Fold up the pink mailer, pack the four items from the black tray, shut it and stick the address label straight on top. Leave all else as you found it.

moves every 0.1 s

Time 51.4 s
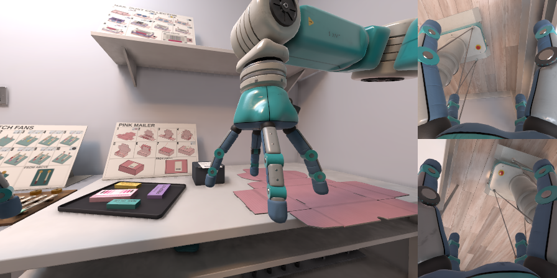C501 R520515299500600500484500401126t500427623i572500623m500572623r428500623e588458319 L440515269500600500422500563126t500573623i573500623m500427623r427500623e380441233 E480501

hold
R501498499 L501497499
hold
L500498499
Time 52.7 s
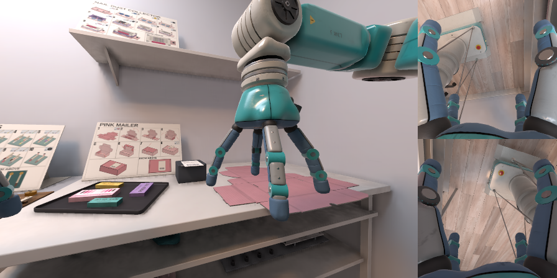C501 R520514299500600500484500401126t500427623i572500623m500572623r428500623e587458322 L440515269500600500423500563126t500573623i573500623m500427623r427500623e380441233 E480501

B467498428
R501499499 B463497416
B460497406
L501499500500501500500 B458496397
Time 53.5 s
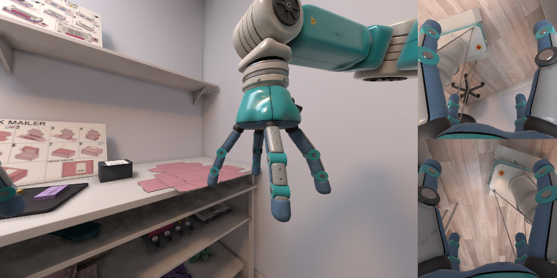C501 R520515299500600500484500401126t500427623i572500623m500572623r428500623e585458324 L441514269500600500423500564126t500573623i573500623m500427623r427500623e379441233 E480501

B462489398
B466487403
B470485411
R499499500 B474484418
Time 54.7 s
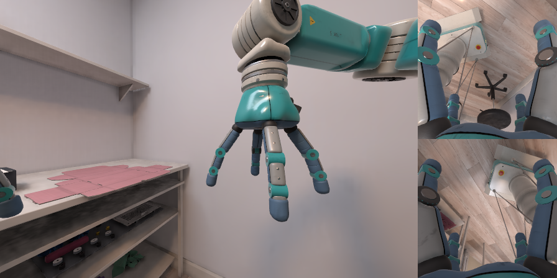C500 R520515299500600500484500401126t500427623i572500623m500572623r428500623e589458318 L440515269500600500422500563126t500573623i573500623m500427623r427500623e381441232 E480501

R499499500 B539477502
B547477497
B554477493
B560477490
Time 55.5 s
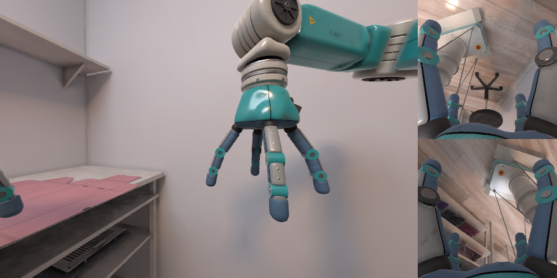C501 R520515299500600500484500401126t500427623i572500623m500572623r428500623e589458317 L441515269500600500422500563126t500573623i573500623m500427623r427500623e382441228 E480501

B570476486
B567476488
B563476490
B558476493
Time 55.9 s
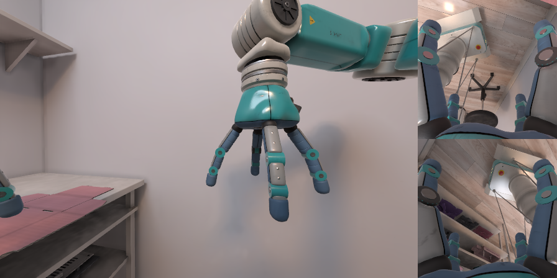C501 R520515299500600500484500401126t500427623i572500623m500572623r428500623e589458317 L441515269500600500422500563126t500573623i573500623m500427623r427500623e382441229 E480501

B552475496
B544475500
B534475505
B524474510
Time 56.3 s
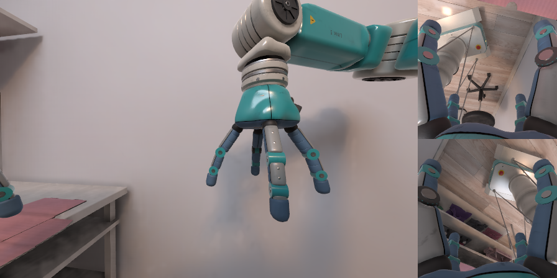C501 R520515299500600500484500401126t500427623i572500623m500572623r428500623e589458318 L441515269500600500422500563126t500573623i573500623m500427623r427500623e381441231 E480501

B515474515
L500498498
hold
hold
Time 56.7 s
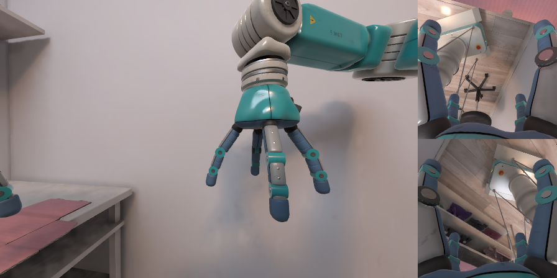C501 R520514299500600500484500401126t500427623i572500623m500572623r428500623e589458319 L440514269500600500422500563126t500573623i573500623m500427623r427500623e380441233 E480501

hold
hold
hold
hold
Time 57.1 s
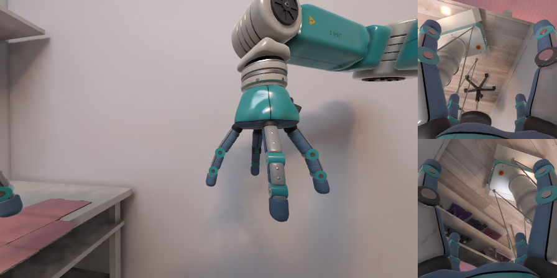C501 R520515299500600500484500401126t500427623i572500623m500572623r428500623e589458319 L440515269500600500422500563126t500573623i573500623m500427623r427500623e380441233 E480501

hold
hold
B500500500
B500500503
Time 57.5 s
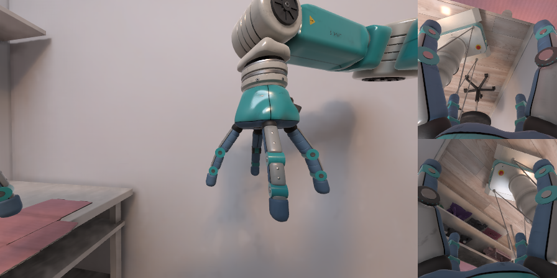C501 R520515299500600500484500401126t500427623i572500623m500572623r428500623e589458319 L440514269500600500422500563126t500573623i573500623m500427623r427500623e380441234 E480501

B498500508
B498500517
B498501528
R499499500 B498501538
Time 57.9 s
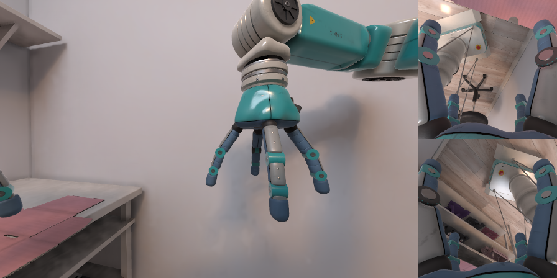C501 R520515299500600500484500401126t500427623i572500623m500572623r428500623e590458318 L440514269500600500422500563126t500573623i573500623m500427623r427500623e380441235 E480501

L499499499 B499503546
B500504553
B500505560
B500507566
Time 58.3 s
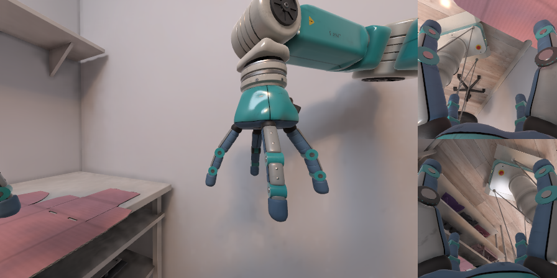C501 R520515299500600500484500401126t500427623i572500623m500572623r428500623e591458317 L440514269500600500422500563126t500573623i573500623m500427623r427500623e380441236 E480501

R499499499 B501509571
B501511575
L499499500 B501514577
L500499499 B501516577
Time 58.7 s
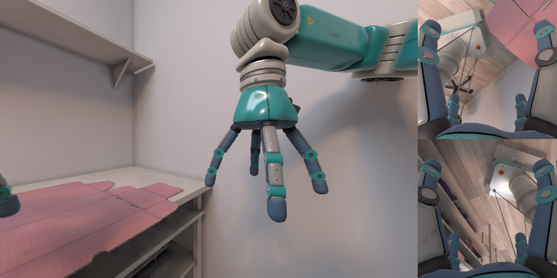C501 R520515299500600500484500401126t500427623i572500623m500572623r428500623e591458317 L440514269500600500422500563126t500573623i573500623m500427623r427500623e381442237 E480501

B500519576
B500522575
B500525576
L499499500 B500528571
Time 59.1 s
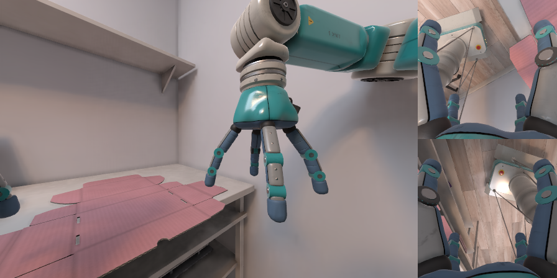C501 R520515299500600500484500401126t500427623i572500623m500572623r428500623e591458317 L440515269500600500422500563126t500573623i573500623m500427623r427500623e381442237 E480501

B500530565
B499533559
B498535553
B498538549
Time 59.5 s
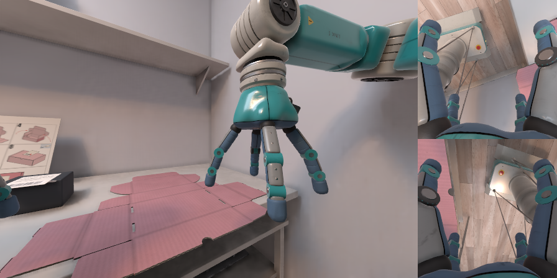C501 R520515299500600500484500401126t500427623i572500623m500572623r428500623e590458317 L440515269500600500422500563126t500573623i573500623m500427623r427500623e380442236 E480501

B498540544
B498542533
B497544523
B496546513
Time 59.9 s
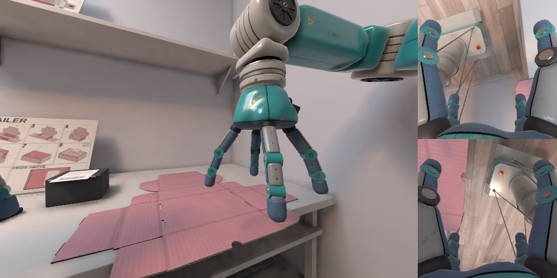C501 R520515299500600500484500401126t500427623i572500623m500572623r428500623e588458319 L440515269500600500422500563126t500573623i573500623m500427623r427500623e380441233 E480501

B496546511
R501498498
hold
L501499500
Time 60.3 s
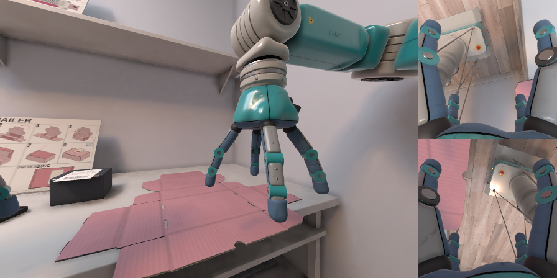C501 R520515299500600500484500401126t500427623i572500623m500572623r428500623e588458319 L440515269500600500422500563126t500573623i573500623m500427623r427500623e380441233 E480501

hold
hold
hold
hold
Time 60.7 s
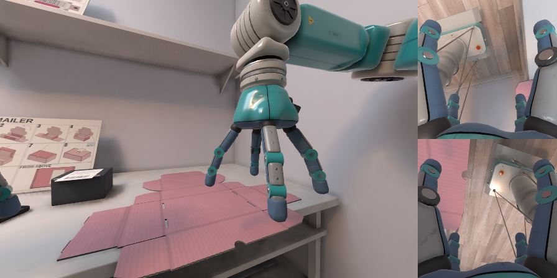C501 R520515299500600500484500401126t500427623i572500623m500572623r428500623e588458319 L440515269500600500422500563126t500573623i573500623m500427623r427500623e380441233 E480501

hold
hold
hold
B500500500 E500501
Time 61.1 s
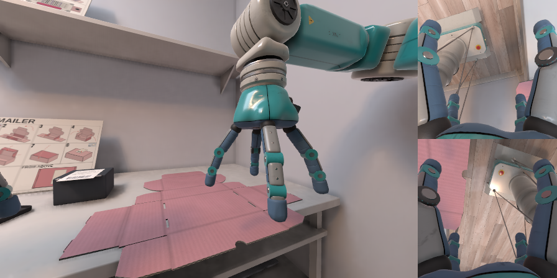C501 R520515299500600500484500401126t500427623i572500623m500572623r428500623e588458319 L440515269500600500423500563126t500573623i573500623m500427623r427500623e380442233 E480501

E499514
E497540
R500498498 L500498497 E495568
E493583
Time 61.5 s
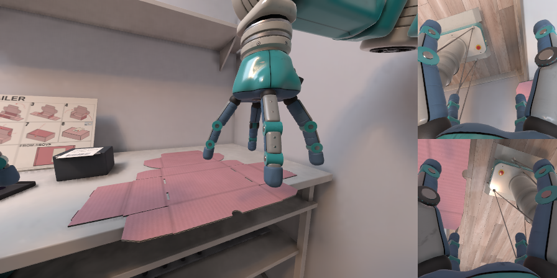C508 R519511299500600500485500401126t500427623i572500623m500572623r428500623e587455320 L440511268500600500422500563126t500573623i573500623m500427623r427500623e380438232 E480508

R501499500 L501499500 E494574
hold
hold
hold
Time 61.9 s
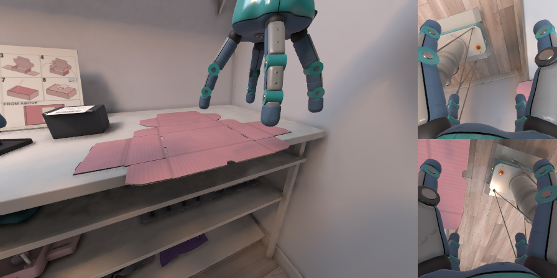C523 R518506299500600500486500401126t500427623i572500623m500572623r428500623e586449322 L439506267500600500421500561126t500573623i573500623m500427623r427500623e380433230 E479523

hold
hold
hold
hold
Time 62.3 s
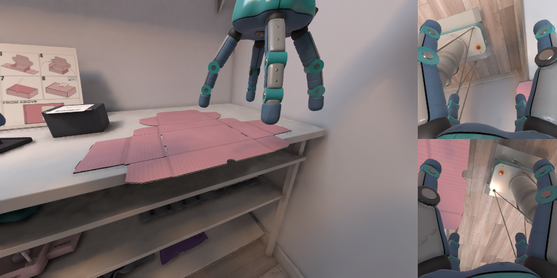C523 R518505299500600500486500401126t500427623i572500623m500572623r428500623e586449322 L439506267500600500421500561126t500573623i573500623m500427623r427500623e380432230 E479523

Lt500498499i499500499m500501499r491500495
Lt500489503i487500504m500513504r484500491
Lt500472507i482500505m500518505r484500491
Lt500472505i482500504m500518504r484500489
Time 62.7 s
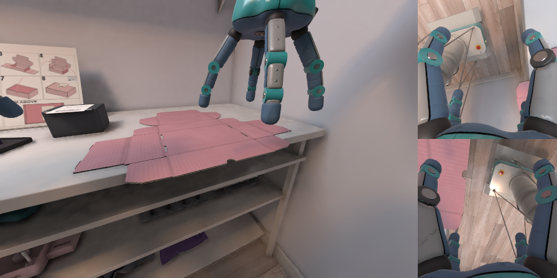C523 R518505299500600500486500401126t500427623i572500623m500572623r428500623e586449321 L439506267500600500421500561101t500554628i560500627m500440627r412500615e380432230 E479523

Lt500471502i482500502m500518502r488500490
Lt500471498i482500501m500518501
Lt500472495i482500500m500518500
Lt500476493i484500499m500516499
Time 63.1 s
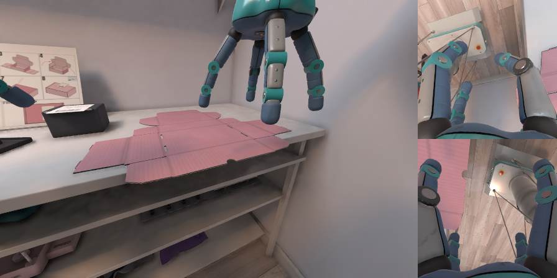C523 R518505299500600500486500401126t500427623i572500623m500572623r428500623e586449322 L439506267500600500421500561043t500518626i539500628m500461628r403500607e380432230 E479523

Lt500487496i485500499m500515499
Li487500499m500513499
Li488500499m500512499
Li488500498m500512498
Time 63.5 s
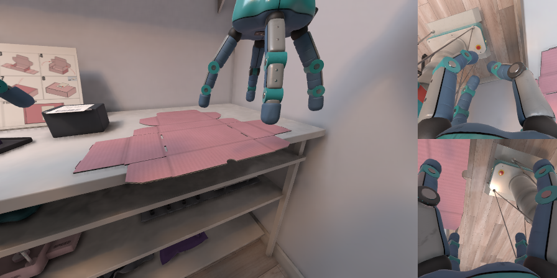C523 R518505299500600500486500401126t500427623i572500623m500572623r428500623e586449322 L439506267500600500421500561021t500509623i525500627m500475627r403500608e380432230 E479523

Rt500504500i499500499m500499499r493500497 Li488500498m500512498
Rt500508503i490500503m500490503r485500492 Li488500497m500512497
Rt500528507i482500505m500482505r484500491 Li491500498m500509498
Rt500529505i482500504m500482504r486500490 Li494500498m500506498
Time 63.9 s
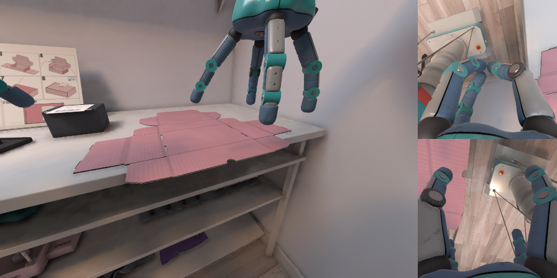C523 R518505299500600500486500401101t500446629i561500627m500561627r413500616e586449322 L439506267500600500421500561006t500509623i510500624m500490624r403500608e380432230 E479523

Rt500529503i482500503m500482503r488500491
Rt500529498i482500501m500482501r490500491
Rt500528495i482500500m500482500
Rt500523494i483500499m500483499r497500497
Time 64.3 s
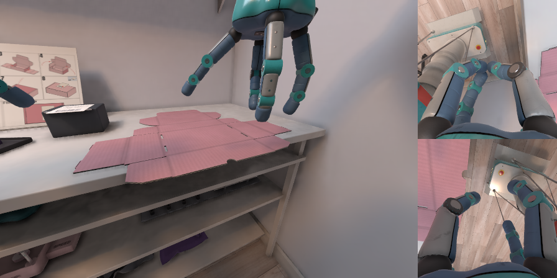C523 R518505299500600500486500401043t500483627i539500628m500539628r403500607e586449322 L439506267500600500421500561005t500509623i509500624m500491623r403500608e380432230 E479523

Ri485500499m500485499
Ri487500499m500487499
Rt500502499i487500499m500487499
Ri487500498m500487498
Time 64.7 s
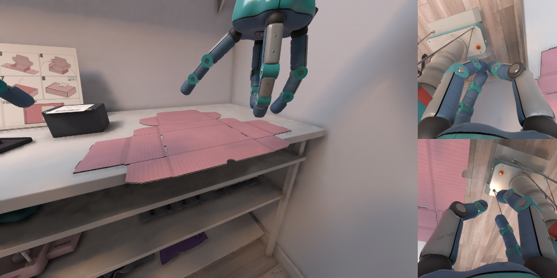C523 R518505299500600500486500401018t500491624i523500627m500523627r402500606e586449322 L439506267500600500421500561005t500509623i509500624m500491623r403500608e380432230 E479523

Ri487500497m500487497
R502499503i487500497m500487497 L500499502
R510503520499503497500 L499503515498496501500
R519508540498506495500i495500498m500495498 L499508529495493503500
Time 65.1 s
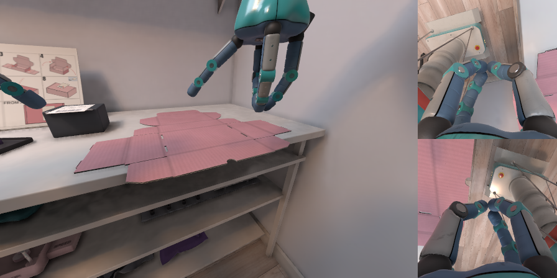C523 R520507305503600499483499401005t500492623i510500624m500510624r402500606e588450322 L438507272499600498419501558005t500509623i509500624m500491623r403500608e381433232 E479523

R524510550498508494500i498500499m500498499 L500510537494491503500
R526510551498508494500 L499510537494491503500
R525509549498507494500 L498510535494491503500
R525510549498507494500 L499510536494491503500
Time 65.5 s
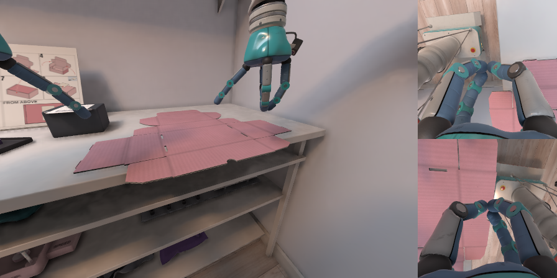C523 R531511327511599494472498404004t500492623i509500624m500509623r402500606e595454320 L438511287496599487412502547005t500509623i509500624m500491623r403500608e388438245 E479523

R525510550499508493500 L499510537494492503500
R525510550499508493500 L498509536495492503500
R524509549498507494500 L499509536495491503500
R524510549498507494500 L499509536495491504500
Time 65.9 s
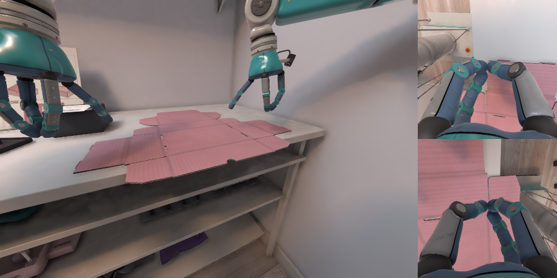C523 R542516349520597489461497408004t500492623i509500624m500509623r402500606e595458321 L437516303494597478406503534005t500509623i509500624m500491623r403500608e397444257 E479523

R525510550499507493500 L499510537494491504500
R524510549499507493500 L498510537495491503500
R522509546499507494500 L499509534495492503500
R521508543499507495500 L499508532496493503500
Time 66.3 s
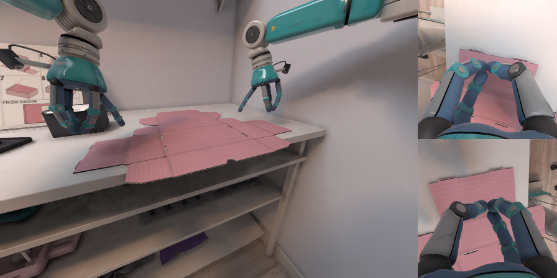C523 R551520367527595484452499412004t500492623i509500624m500509623r402500606e586463324 L436520316494595469403501524005t500509623i509500624m500491623r403500608e412454267 E479523

R515505530499505496500 L500505522497495502500
R507502513 L499501509
L499498501
hold
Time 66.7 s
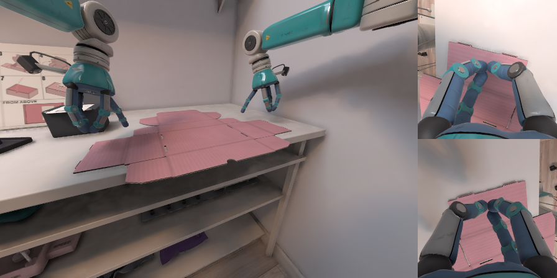C523 R555522376529594482449500414004t500492623i509500624m500509623r402500606e579465326 L436522322494594466402500519005t500509623i509500624m500491623r403500608e420460271 E479523

hold
R499503500 L499504499
R498510500 L499510498
R498517499 L500517498
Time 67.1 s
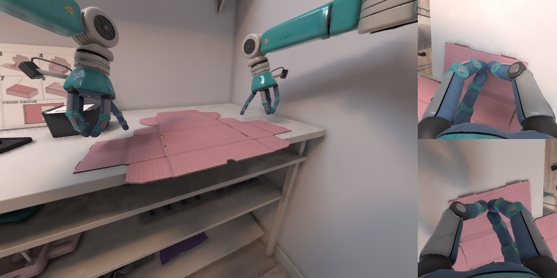C523 R554525376530594482449500414004t500492623i509500624m500509623r402500606e579466326 L435525322494594466402500519005t500509623i509500624m500491623r403500608e419461271 E479523

R499520498 L501520498
R500515497 L502515498
R500506498 L501506498
Lr497500498
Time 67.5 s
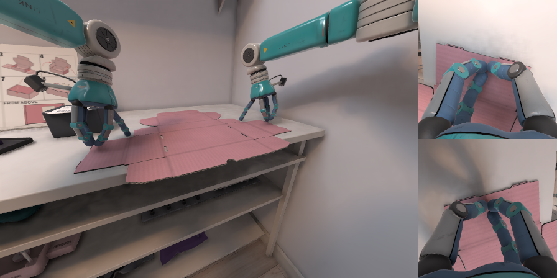C523 R554530376529594483448500414004t500492623i509500624m500509623r401500606e579469326 L435530322494595468402500519005t500509623i509500624m500491623r403500607e418464272 E479523

R500501500r501500501 Lr496500497
L501503499r496500496
Rr502500502 Lr500500499
R500501499 Lr501500501
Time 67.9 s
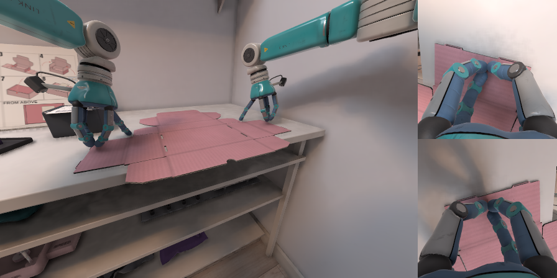C523 R554530375529594483448500414004t500492623i509500624m500509623r401500606e579469326 L435530322494595468402500519005t500509623i509500624m500491623r400500604e418464272 E479523

Lr500500499
R501502499r503500502
Rr503500503
Rr504500503 L501501499r499500499
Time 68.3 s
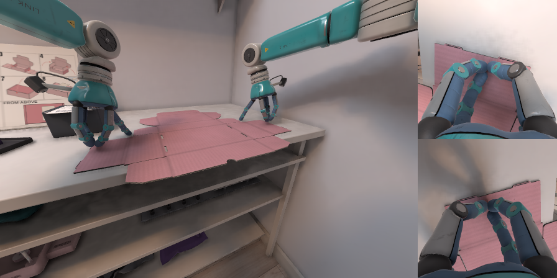C523 R554530375528595483448500414004t500492623i509500624m500509623r402500606e579469326 L436530322494595469402500519005t500509623i509500624m500491623r400500605e418464272 E479523

R501501499
hold
Rr502500502
Rr501500501
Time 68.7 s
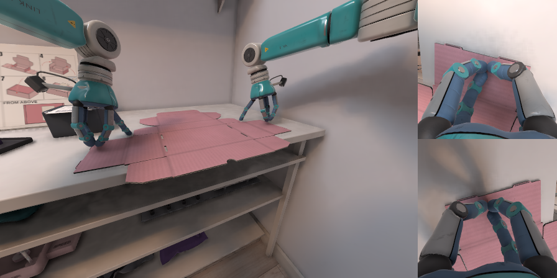C523 R554530376528595483449500414004t500492623i509500624m500509623r402500607e579469326 L436530322494595468402500519005t500509623i509500624m500491623r400500604e419464272 E479523

Rr499500500
R500501496 L502501497
R499501493r501500501 L505501494497500501500
R498502491498500498500r502500502 L508501493496500501500
